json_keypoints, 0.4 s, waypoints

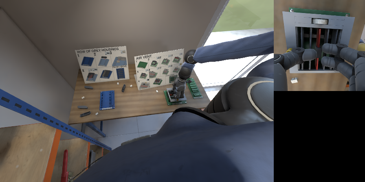R 393 -552 903, -8 3 -100, -94 34 8, 9, tips 0 -17 159, 15 15 160, -15 15 160. Camera 115 -43 1720, 47 -24 -85, -47 -88 0
{"arm": {"points": [402.2, -554.9, 1022.5, 406.8, -556.8, 901.7, 379.5, -546.8, 904.0], "thumb": [0.0, -16.9, 158.8], "index": [15.2, 14.7, 159.8], "middle": [-15.2, 14.8, 160.0]}}

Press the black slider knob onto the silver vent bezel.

{"arm": {"points": [401.0, -554.0, 1023.1, 410.6, -557.4, 902.6, 383.4, -547.1, 903.7], "thumb": [0.0, -17.5, 159.1], "index": [15.2, 14.8, 159.7], "middle": [-15.2, 15.0, 159.9]}}
